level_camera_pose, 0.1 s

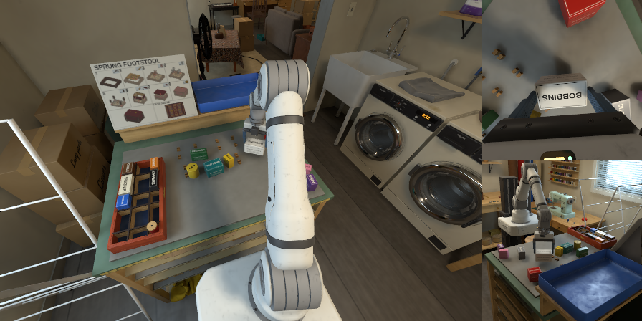R 72 619 698, 0 100 1, 96 0 -29, 97. Base. Camera 715, 0 73 68, 100 0 0
R518655425500600501596500471097 B500500500

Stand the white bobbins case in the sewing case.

R512647422500600501594500466093
